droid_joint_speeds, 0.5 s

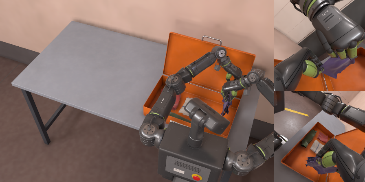R joints 107 41 -82 96 123 -77 -29, 429 -90 257, -3 -4 -100, 3 100 -4, 0, tips 11 36 124, 17 51 125, 3 52 126, -13 48 122, -28 49 110. L joints 99 -2 -70 39 113 -84 -46, 545 -97 256, -6 -6 -100, 4 100 -7, 0, tips 15 -34 124, 17 -49 125, 4 -46 125, -13 -47 122, -28 -49 110. Torso joints 335. Base. Camera -776 -73 1562, 62 27 -74, 37 -93 -2

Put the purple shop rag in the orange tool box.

[-0.09, 0.12, -0.07, 0.11, -0.09, 0.03, -0.07, 1.00, 0.001, 0.002, -0.001, 0.000, 0.000, 0.000, 0.000, 0.000, 0.000, 0.000, 0.000, 0.000, 0.000, 0.000, 0.000, -0.04, 0.01, -0.30, 0.08, 0.26, 0.27, -0.06, 1.00, 0.000, 0.000, 0.000, 0.000, 0.000, 0.000, 0.000, 0.000, 0.000, 0.000, 0.000, 0.000, 0.000, 0.000, 0.000, 0.002, 0.000, 0.000, 0.000]
